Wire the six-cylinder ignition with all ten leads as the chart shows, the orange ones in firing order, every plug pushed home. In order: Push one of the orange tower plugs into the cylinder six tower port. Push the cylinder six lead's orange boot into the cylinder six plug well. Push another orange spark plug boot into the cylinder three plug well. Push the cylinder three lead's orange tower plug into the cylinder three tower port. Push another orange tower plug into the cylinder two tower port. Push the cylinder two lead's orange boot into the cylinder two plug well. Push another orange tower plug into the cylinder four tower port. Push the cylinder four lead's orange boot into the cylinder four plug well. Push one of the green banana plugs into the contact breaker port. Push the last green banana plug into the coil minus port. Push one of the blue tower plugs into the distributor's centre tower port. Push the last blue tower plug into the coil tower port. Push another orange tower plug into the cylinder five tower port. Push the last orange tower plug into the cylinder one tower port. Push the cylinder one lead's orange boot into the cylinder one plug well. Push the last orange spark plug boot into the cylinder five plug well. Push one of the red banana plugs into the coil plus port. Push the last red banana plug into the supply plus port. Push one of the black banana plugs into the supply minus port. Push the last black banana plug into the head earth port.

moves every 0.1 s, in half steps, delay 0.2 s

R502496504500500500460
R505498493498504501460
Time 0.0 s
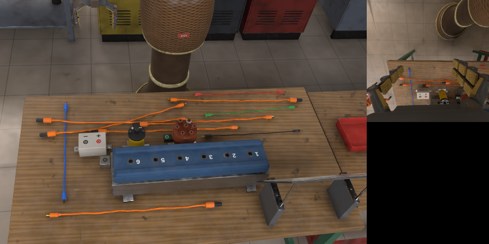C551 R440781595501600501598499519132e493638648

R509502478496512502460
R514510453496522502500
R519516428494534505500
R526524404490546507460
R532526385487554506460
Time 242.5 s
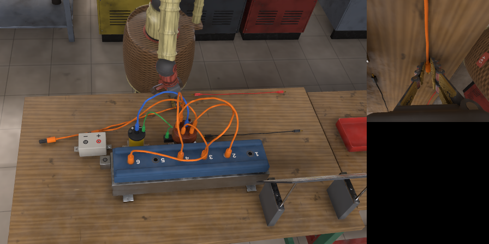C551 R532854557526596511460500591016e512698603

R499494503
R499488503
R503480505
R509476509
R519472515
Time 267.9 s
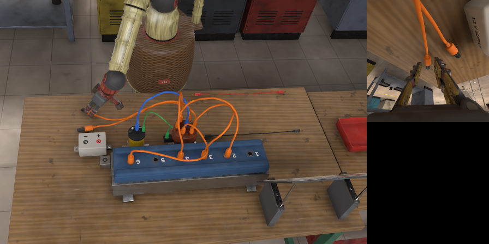C551 R439847537462590520451500413032e491715598

R501506502
R504506503
R504508503
R501508502
R501506502
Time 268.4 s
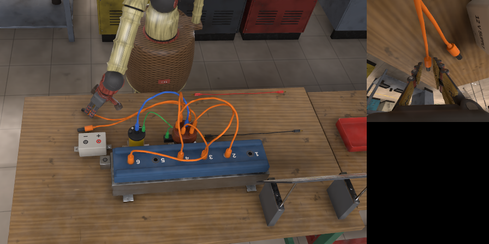C551 R439849537464591521451500413030e490716597

R501506502
R502506504
R502506504
R501506502
R501506502
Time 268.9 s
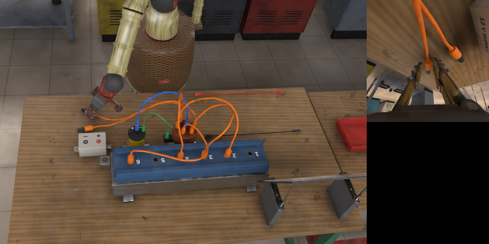C551 R439852537463591521451500413030e490717596

R501506502
R502496504
hold
hold
hold
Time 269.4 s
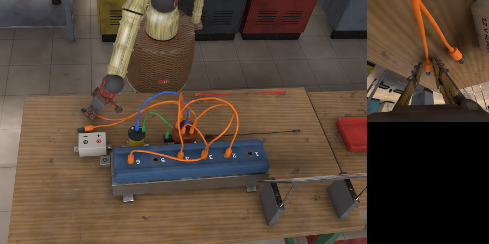C551 R439853537463591520451500413030e490718595

hold
hold
R503498501
R503498501500500500470
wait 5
R502498504
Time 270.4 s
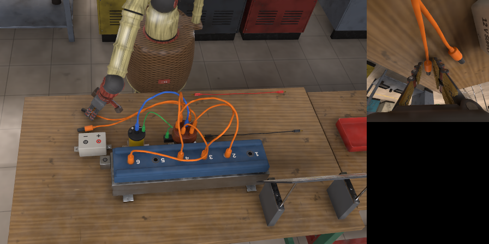C551 R439853537463591520451500413030e490718595

hold
hold
hold
hold
hold
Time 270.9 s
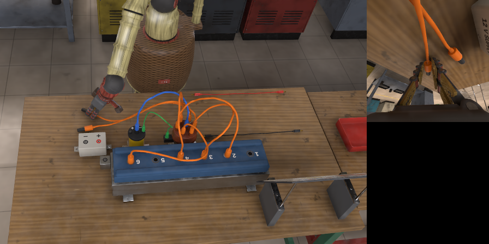C551 R439853537463591520451500413022e490718595

R502490504
R502480504
R502464499500498500500
R506450495500492500500
R517436485501482502500
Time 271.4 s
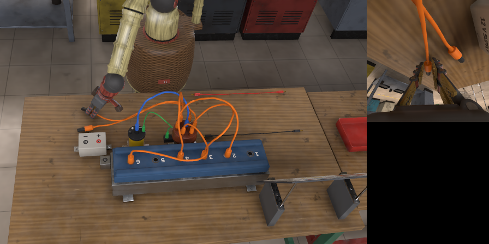C551 R439851537464591520451500413022e490717596

R529428477502472504500
R539422467504460503500
R547418461504450504500
R554416460505444506500
R556416461506444508500
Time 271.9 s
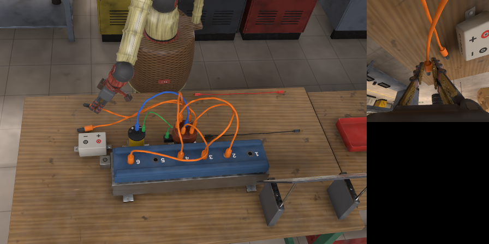C551 R446833530457590511476501403022e496708603

R559414461506444508500
R560414463507444510500
R562412467506444513500
R563412469506444513500
R563410470505444515500
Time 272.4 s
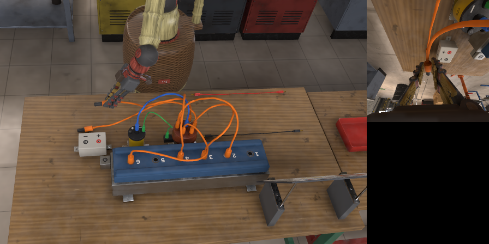C551 R462810519449585490529507405022e505697614

R566410471506446517500
R569410472507446519500
R569412472505446520500
R570412474504446521500
R571412477505448522500
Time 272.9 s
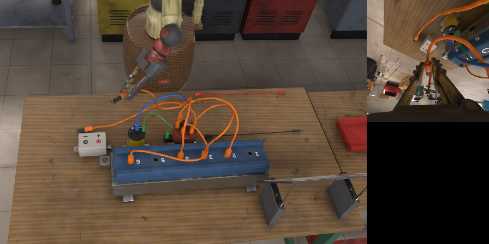C551 R478789512446579470568519429022e511689628

R574412478505448524500
R576414477506450526500
R580416476505450529500
R582418477504450530500
R584420480505452531500
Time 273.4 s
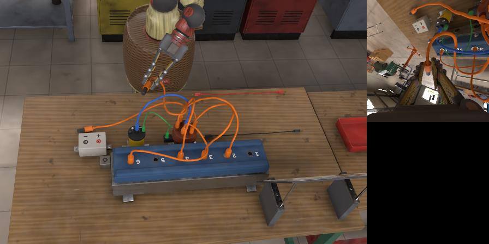C551 R501763504451568446587542475022e512684639

R587422481505452531500
R591426481504452534500
R594432482502454535500
R597440483503456537500
R600446481505456536500
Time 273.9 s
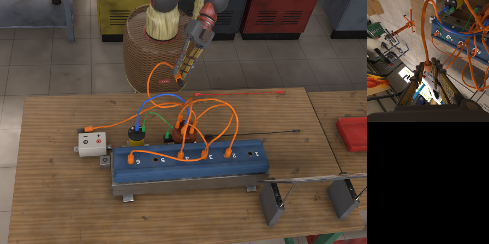C551 R526742499460557428571569515022e513680643

R603460482505456538500
R604472484505458540500
R602490485505460542500
R600506485508462543500
R596524485508464543500
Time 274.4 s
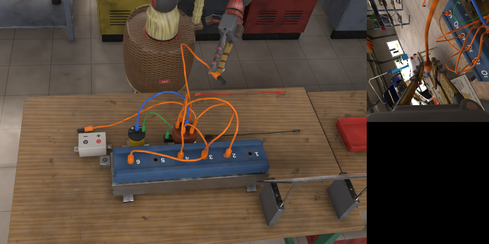C551 R555732494472548417530586540022e517679639

R589540486511464544500
R580554489512466546500
R572564491512468546500
R561576492513470547500
R555580493513470547500
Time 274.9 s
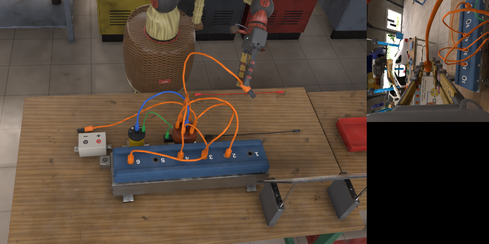C551 R579741490479547414482585550022e528681628

R548586494513472547500e551534454
R544588494515472548500e553538453
R538592495515472548500e551538454
R535592494513472547500e551540454
R530598496513472547500
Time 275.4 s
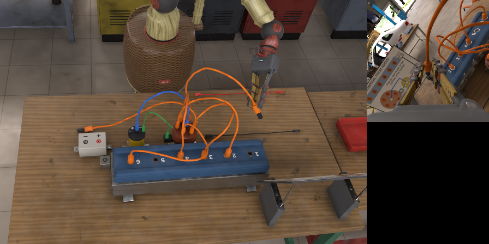C551 R596766487480549415431554548022e542688617

R527596495514472546500
R521590492513474543500
R514582488510478538500
R508568485507484528500
R501550479506488517500
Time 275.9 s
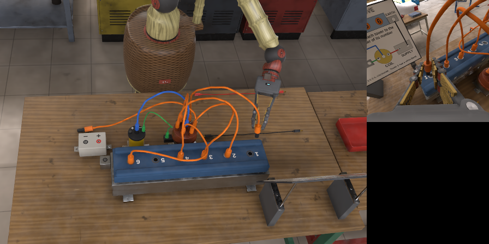C551 R604793485479551417406512531022e554699606

R495532478504494507500
R492520479501498502500
R492508484
R493504490
hold
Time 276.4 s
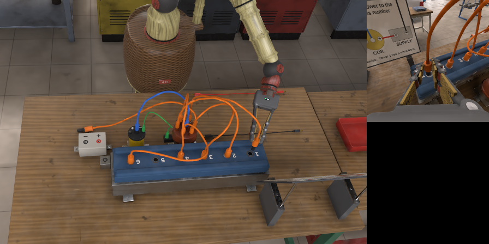C551 R604805478479552417403499525022e560706598

hold
hold
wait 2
R494496501
hold
hold
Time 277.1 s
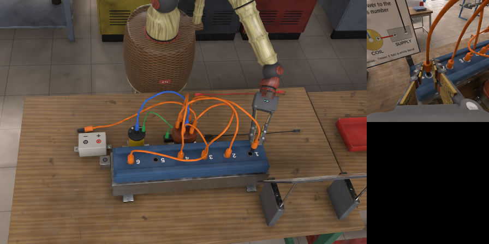C551 R604806478479551417403499525022e560707597

hold
R496498502
R496502500501498502500
R493506499
R493506499501498502500
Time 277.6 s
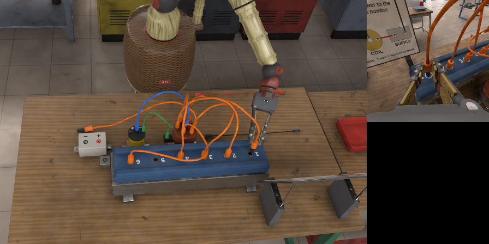C551 R603806477479551417403499524022e559707597

R494506501
R496504502
R496504502
R498502501
R496504502
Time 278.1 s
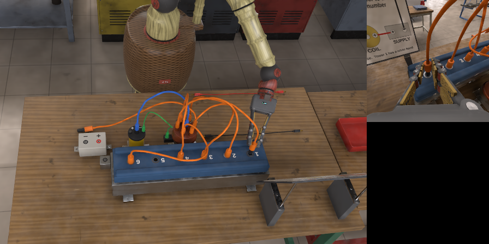C551 R602808477479552417403498523022e559708596

R496504502
R496506502
R496508502
R496512502
R496510502
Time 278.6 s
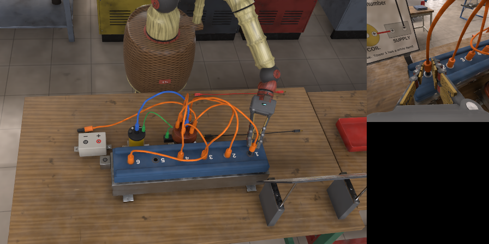C551 R603810477480551417403498523022e560709596

R495506503
R495510503
R496514502
R496516502
R495512503
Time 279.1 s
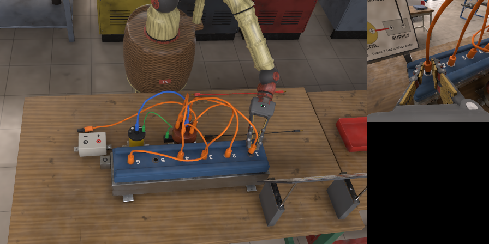C551 R603813477480551417403498523022e561711595

R495516503
R494520501
R496522500
R495526503
R495530503
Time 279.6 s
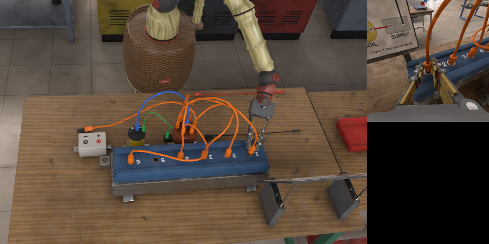C551 R603814477479551416403498523022e561713594

R495530503
R495526503
R495524503503500501500
R495528503
R495532503
